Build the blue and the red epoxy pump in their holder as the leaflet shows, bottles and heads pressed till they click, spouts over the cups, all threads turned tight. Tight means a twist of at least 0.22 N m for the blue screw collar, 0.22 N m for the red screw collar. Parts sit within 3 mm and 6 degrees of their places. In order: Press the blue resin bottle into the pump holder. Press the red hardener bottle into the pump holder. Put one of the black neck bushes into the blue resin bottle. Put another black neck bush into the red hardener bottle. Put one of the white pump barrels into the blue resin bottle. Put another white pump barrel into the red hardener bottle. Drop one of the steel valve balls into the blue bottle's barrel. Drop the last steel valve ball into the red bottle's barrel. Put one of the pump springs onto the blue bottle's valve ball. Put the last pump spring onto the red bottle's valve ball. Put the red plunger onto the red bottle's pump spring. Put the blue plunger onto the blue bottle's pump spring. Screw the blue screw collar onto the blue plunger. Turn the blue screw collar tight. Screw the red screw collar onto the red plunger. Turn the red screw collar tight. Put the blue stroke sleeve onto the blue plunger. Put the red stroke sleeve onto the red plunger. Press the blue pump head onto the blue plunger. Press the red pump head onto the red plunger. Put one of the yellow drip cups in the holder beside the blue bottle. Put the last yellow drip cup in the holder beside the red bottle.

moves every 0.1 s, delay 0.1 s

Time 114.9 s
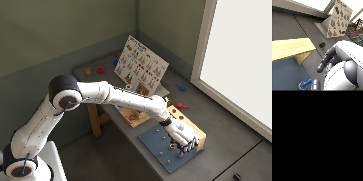C543 R558758422506600496592493462009t524545654i525589657m509562605r486557594l469556584e441642398

R499517500500501500500
R499520500
R500516499
R499514499501500500500
R499513499
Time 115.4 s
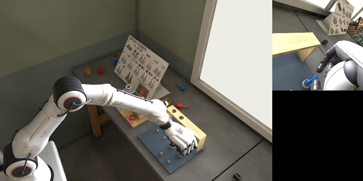C543 R559767422506600496592493462009t524545654i525589657m509562605r486557594l469556584e444646400

R499507499
hold
hold
hold
Rt500502500i500497499
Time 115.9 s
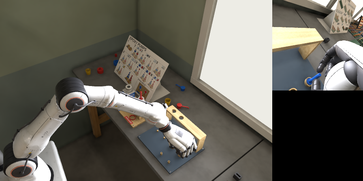C543 R558770422506600497592493462009t524545654i525589657m509562605r486557594l469556584e445646400

Rt500505500i500494499
Ri500495500
R500499500i500495500
Rt500502500i501495500
Rt500502500i501495500
Rt500503500i501495500
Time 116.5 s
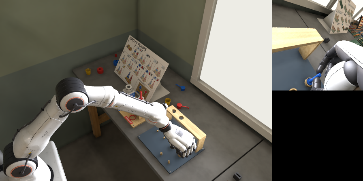C543 R559770422506600497592493462000t525550654i526581657m509562605r486557594l469556584e445646400

Rt500504500i500495500
Rt500501499i500498498r500500499
Rt501504497i501495496m500500496r500501496l501500497
Rt501507496i501492495m500499495r500500496l501501496
Rr500500496
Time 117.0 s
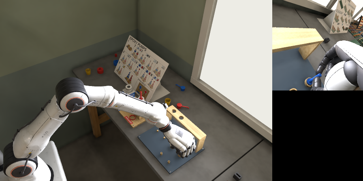C543 R559770422506600497592493462000t525552654i526579656m509562603r486557591l470556583e445646400

R499496499t501508497i501492497m500500495r500500496l501501496
R499481500m500500495r500500496
R498464501r500501496l501501497
R495448505500499500500m500500496r499501496l500501497
R491442511500497500500m500500496r499501496l500501497
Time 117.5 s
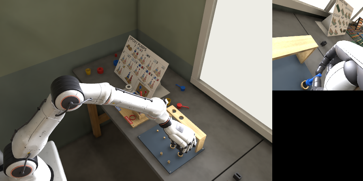C543 R558756423506600497592493462000t525552654i526578656m509561596r486558585l470558577e439641398

R485441521500495500500
R478447530500494501500m500501496r500501497l500501497
R472456538499493501500
R469465544499492501500
R466473548500491501500m500502498r500502498
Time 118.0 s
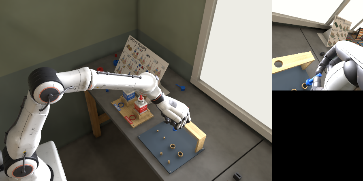C543 R546730440507600497596492473000t525552654i526578656m509562590r486559581l469559573e424632398

R464479549501490501500
R463484550500489501500
R462487552500489501500
R462489553501490502500
R462490552501490502500
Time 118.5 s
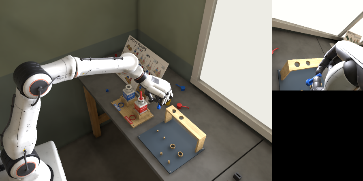C543 R527721468508600498599492491000t525552654i526578656m509564589r486560580l469559573e415629401

R462491552501489501500
R462492552501489501500
R461494553501489501500
R461498552500489501500
R463502551501490501500
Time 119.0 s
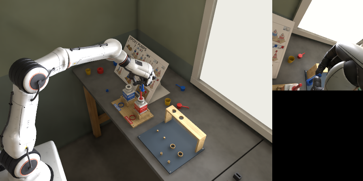C543 R509718495507600499599493509000t525552654i526578656m509564589r486560580l469559573e411629406

R464507551501490501500
R466519547501490501500
R470530540501491500500
R481535525
R491532510502498500500
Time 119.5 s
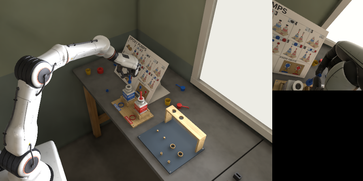C543 R491729521507600499596493525000t525552654i526578656m509564589r486560580l469559573e410636420

R497519501502499501500
R499506499
hold
hold
hold
hold
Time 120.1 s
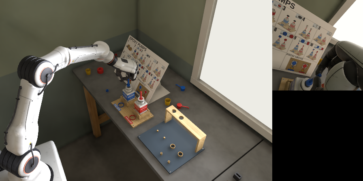C543 R490735521507600501596493526000t525552654i526578656m509564589r486560580l469559573e411636421

R500499498
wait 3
R499499498501500499500
R499501498
R499502498501500498500
R499504498
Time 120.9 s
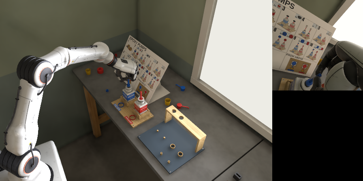C543 R490735521508600502596492526000t525552654i526578656m509564589r486560580l469559573e410636420

R499505498
R500505499
R500504499
R499504498
R499504498
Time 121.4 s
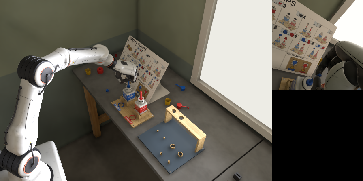C543 R490738521509600502596491526000t525552654i526578656m509564589r486560580l469559573e410637421

R499503499
R500501499
hold
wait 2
Rt500504498i501496498
Rt499500500i500499500
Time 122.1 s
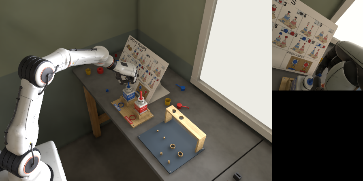C543 R490740521509600502596491526000t525552654i526578656m509564589r486560580l469559573e411637421

Rt500499500i500501500
Rt501498500i500502500
Rt501498500i500502500
Rt500497500i499503500
Rt500492500i499510499m500498506r500500504l500499502
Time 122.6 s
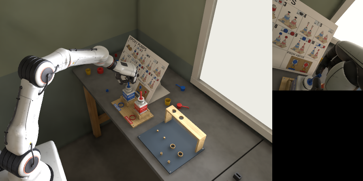C543 R490740521509600502596491526002t525549654i526580657m509564589r486560580l469559573e411637421

Rt499487501i498515500m500497510r500498505l501497508
Rt498484503i498517500m500498512r500496506l500499506
Rt495486508i497515505m500500509r500498507l500499503
Rt498492505m500501506l500500502
Rm500500504r500500506l501500502
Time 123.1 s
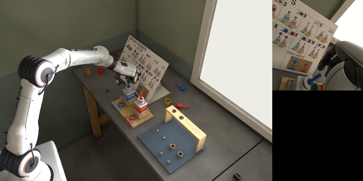C543 R490740521509600502596491526030t522531660i523602659m509562602r486557588l469557579e411637421

R499491499r500500503l501500502
R499477499r500500503l500500502
R492468502499495500500l500500502
R478469508495487500500r499500502l500500502
R464475515492480499500
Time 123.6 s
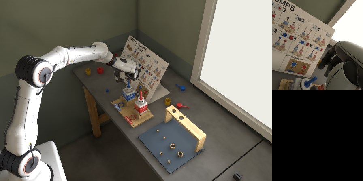C543 R488730522509600501594491532032t522529660i522604661m509561605r486557593l469557582e408634418

R455484519490474497500r500500501l501499501
R450490520489471496500l501499501
R449493520490472496500
R455496517492475496500l500499501
R466501512495481497500
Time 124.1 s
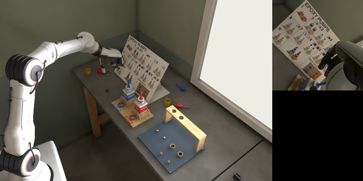C543 R463723533519598488567496574032t522529660i522604661m509561605r486557594l470556584e401632418

R480504507497489498500
R492503502499495500500
hold
hold
hold
